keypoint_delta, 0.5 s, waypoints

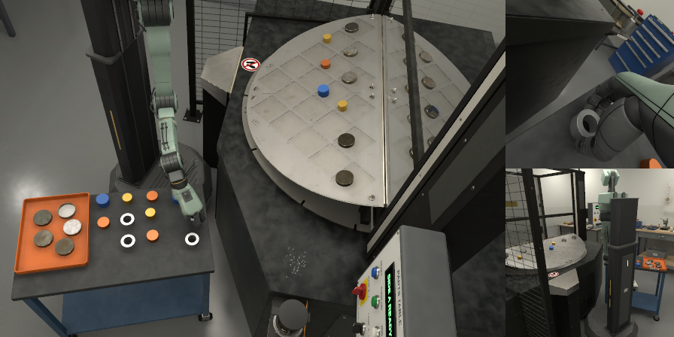R -96 1548 854, 0 100 0, 55 0 -84, 45, tips 19 23 148, 31 87 149, 8 87 149, -13 49 73. Base. Camera 2292, 8 81 58, 100 -9 0

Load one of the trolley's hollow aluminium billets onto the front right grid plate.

R514427510509500488495499513t503537489i498481496m499482494r500502496 B500500500
